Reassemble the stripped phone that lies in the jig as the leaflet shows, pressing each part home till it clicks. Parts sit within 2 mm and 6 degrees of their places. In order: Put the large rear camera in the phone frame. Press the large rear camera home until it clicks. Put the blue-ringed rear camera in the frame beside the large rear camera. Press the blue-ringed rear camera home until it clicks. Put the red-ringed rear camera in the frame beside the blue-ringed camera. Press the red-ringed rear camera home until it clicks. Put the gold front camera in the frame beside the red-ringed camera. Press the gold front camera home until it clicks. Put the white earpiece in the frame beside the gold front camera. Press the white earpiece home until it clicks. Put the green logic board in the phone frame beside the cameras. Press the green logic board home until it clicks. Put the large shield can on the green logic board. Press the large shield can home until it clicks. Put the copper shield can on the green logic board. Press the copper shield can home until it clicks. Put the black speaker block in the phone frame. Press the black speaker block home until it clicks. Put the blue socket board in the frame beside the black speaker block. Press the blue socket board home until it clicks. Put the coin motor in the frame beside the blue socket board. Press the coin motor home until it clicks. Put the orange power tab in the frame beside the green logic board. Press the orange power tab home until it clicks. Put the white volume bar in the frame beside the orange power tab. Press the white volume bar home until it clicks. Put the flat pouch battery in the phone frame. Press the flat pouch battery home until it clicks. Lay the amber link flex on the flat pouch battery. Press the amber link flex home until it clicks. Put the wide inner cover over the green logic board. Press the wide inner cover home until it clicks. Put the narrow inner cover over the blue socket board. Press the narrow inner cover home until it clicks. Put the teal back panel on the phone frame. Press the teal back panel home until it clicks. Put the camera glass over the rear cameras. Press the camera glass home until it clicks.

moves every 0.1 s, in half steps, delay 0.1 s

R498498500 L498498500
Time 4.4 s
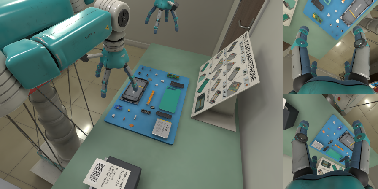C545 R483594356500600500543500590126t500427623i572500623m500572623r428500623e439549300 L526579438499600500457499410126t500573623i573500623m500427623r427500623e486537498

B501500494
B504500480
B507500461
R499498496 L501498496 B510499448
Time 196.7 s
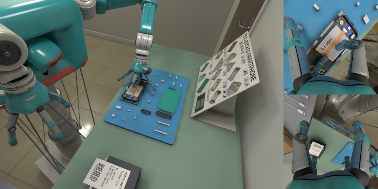C545 R441593313500600500560500580126t500427623i572500623m500572623r428500623e391550263 L501641402487592464468462413029t500523611i594500610m500481609r405500610e509558486

L497516497m500491507
L497502497m500490507
L500486494t500497500i502500498m500496504
L512472481500500502500t500495498i501500499m500504498r499500499
L525462467508502500500t500491496i499500501m500515491r502500501
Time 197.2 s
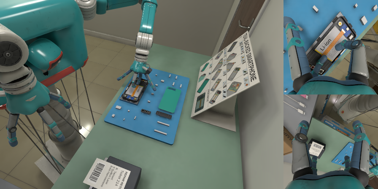C545 R442593312500600500560500580126t500427623i572500623m500572623r428500623e391550263 L501639401486592464468461414033t500522611i594500610m500476614r405500610e509557485

L539466449514502498500t500486492i497500502m500523484r503500503
L551476433518502498500t500500502i503500497m500500501r497500497e538502414
L558486427522502497500t500500502i503500498m500501502r496500497
L558492427522500497500t500506505i504500497m500490508r496500496
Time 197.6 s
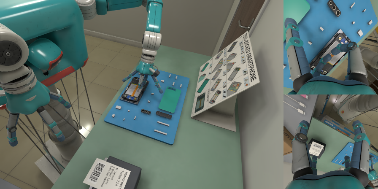C545 R442593313500600500560500580126t500427623i572500623m500572623r428500623e391551263 L510633389487596475466472410010t500513608i594500611m500490606r407500611e517558469

L555500426522500497500
L556506428522500497500
L555514430522500497500
L550522438520500497500m500499500
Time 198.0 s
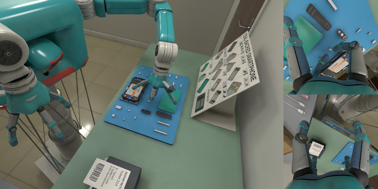C545 R441593312500600500560500580126t500427623i572500623m500572623r428500623e391550263 L523634373488599492465488407021t500517611i596500609m500483611r404500609e520562445

L539528451516500496500
L530530463512500497500
L519528479
L508524490501500498500
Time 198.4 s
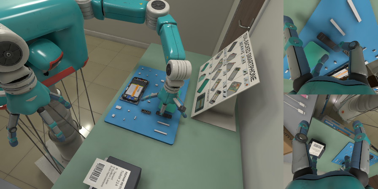C545 R441593312500600500560500580126t500427623i572500623m500572623r428500623e391550263 L531641364489599503465499406021t500518611i596500609m500483611r404500608e518567429

L501512498
hold
hold
L499498502500500500500
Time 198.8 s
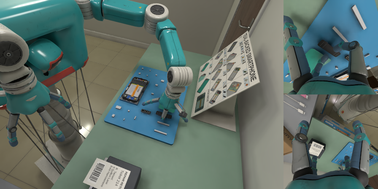C545 R442593312500600500560500580126t500427623i572500623m500572623r428500623e391551263 L531644363490599503465499406022t500518611i596500609m500483611r404500608e518568429

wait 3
L500502500
L500506500
L498508500502500500500
L498506500
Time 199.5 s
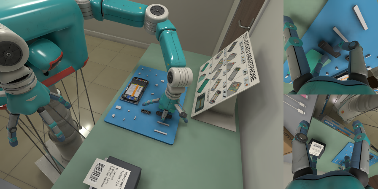C545 R442593312500600500560500580126t500427623i572500623m500572623r428500623e391551263 L532645363490599504465500406022t500518611i596500609m500483611r404500608e518569428

L498502500
L498500500
L498500500
Lt500495500m500504500
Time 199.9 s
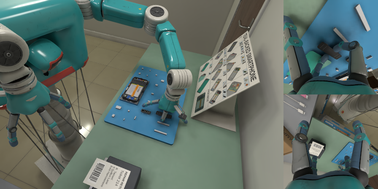C545 R442593312500600500560500580126t500427623i572500623m500572623r428500623e391551263 L531646363490599504465500406022t500518611i596500609m500483611r404500608e518570427

Lm500505500
Lt500495500m500505500
Lt500499499m500502499r500500501
Li498500501m500502498r502500502
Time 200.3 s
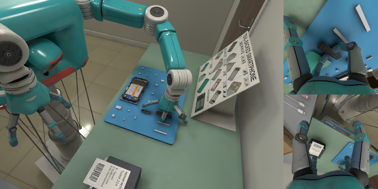C545 R441593312500600500560500580126t500427623i572500623m500572623r428500623e391551263 L531646363490599504465500406016t500514612i596500609m500484612r404500608e518570427

Li498500502r503500503
Li497500502r505500504
Li496500503
hold
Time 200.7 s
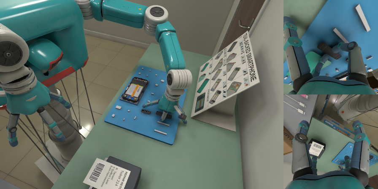C545 R441593312500600500560500580126t500427623i572500623m500572623r428500623e391551263 L531646363490599504465500406016t500514611i592500612m500485611r409500612e518570427

L499496502
L497484503i499500501r501500501
L491470506
L473466515i499500501m500502499
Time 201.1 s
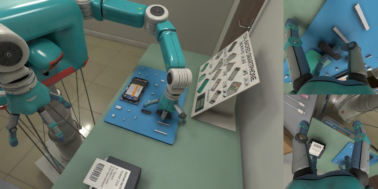C545 R442593312500600500560500580126t500427623i572500623m500572623r428500623e391551263 L531644363490599504465500406016t500514611i591500613m500485611r409500613e518568429

L455470528
L440476538e507468546
L428482543
L421490545
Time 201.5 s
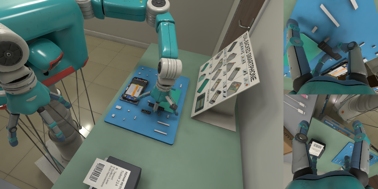C545 R442593312500600500560500580126t500427623i572500623m500572623r428500623e391550263 L519639370491599504465500406016t500514611i590500614m500485611r410500613e520562438

L419494547
L423498546
L426502543
L437506537
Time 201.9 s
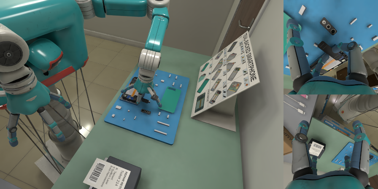C545 R441593312500600500560500580126t500427623i572500623m500572623r428500623e391550263 L502639380491599504465500406016t500514611i590500614m500485611r410500613e520560446

L450508529
L466510521
L479510514
L489504507
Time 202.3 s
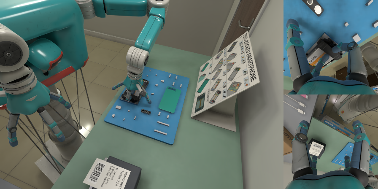C545 R441593312500600500560500580126t500427623i572500623m500572623r428500623e391550263 L494641385490599504465500406016t500514611i590500614m500485611r410500613e520562448

hold
hold
L500498500
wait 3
L499500502498500500500
L500502502
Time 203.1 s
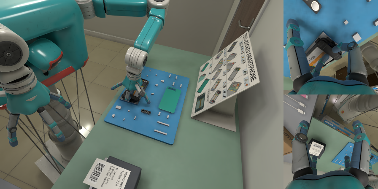C545 R441593312500600500560500580126t500427623i572500623m500572623r428500623e391550263 L494642385490599504465500406016t500514611i590500614m500485611r410500613e520562448

L500502502
L498502500
hold
L498500500
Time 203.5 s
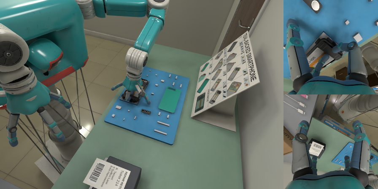C545 R441593312500600500560500580126t500427623i572500623m500572623r428500623e391550263 L494643385490599503465500406016t500514611i590500614m500485611r410500613e520562448

Lm500501500
Lt500501500m500499500
Lt500503500m500498500
Lm500497500
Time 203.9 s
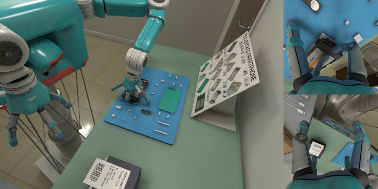C545 R441593312500600500560500580126t500427623i572500623m500572623r428500623e391550263 L494643385490599503465500406017t500515611i590500614m500484611r410500613e520563448

Lt500503500i502500498r498500498
Li503500498r497500498
hold
Li502500499
Li502500498r499500499
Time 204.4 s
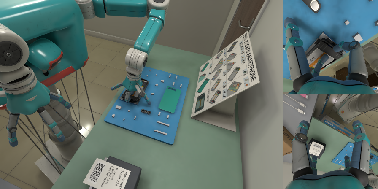C545 R441593312500600500560500580126t500427623i572500623m500572623r428500623e391550263 L494643385490599503465500406023t500518611i593500611m500482611r407500611e520563448

Li502500498r498500498
L500496500i503500497r497500498
L497488497494500500500i502500498
L496482491486500502500
L492484484476500502500
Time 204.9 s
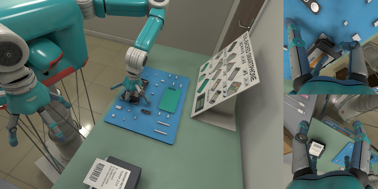C545 R441593312500600500560500580126t500427623i572500623m500572623r428500623e391550263 L494641384489599498465495406023t500518611i592500612m500482611r405500609e520562450

L489490480469500502500i502500498
L488494478466498503500i502500498
L490496478468498504500i502500498e496510534
L491498482474498503500e496510524
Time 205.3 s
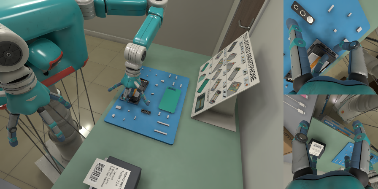C545 R441593313500600500560500580126t500427623i572500623m500572623r428500623e391550263 L492640378487595473466470411023t500518611i590500614m500482611r404500609e519564457

L492500485480498501500e498506515
L496504493i504500497e500504508
L498506500496500501500e499510502
L500508500
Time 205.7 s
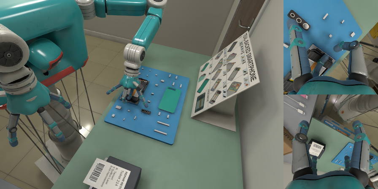C545 R441593312500600500560500580126t500427623i572500623m500572623r428500623e391550263 L491641376487593466467464413022t500518611i592500612m500483611r404500609e519565459

L500514502i503500497
L500518500i503500497
L498522499i503500497m500497503
L498522499
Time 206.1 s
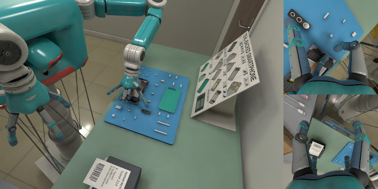C545 R441593313500600500560500580126t500427623i572500623m500572623r428500623e391550263 L491642377488594467467465412020t500518611i593500612m500485608r404500609e519566459

L500522498m500496505
L499522496m500495506
L497522497m500493507
Lm500492507
Lm500491508
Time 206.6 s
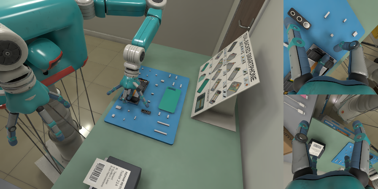C545 R441593313500600500560500580126t500427623i572500623m500572623r428500623e391550263 L491642377489594468467466412019t500518611i593500611m500486608r404500609e519566459

L499518496
L499500496497498503500m500490508
L504480499497494503500
L519472503500482502500m500491505
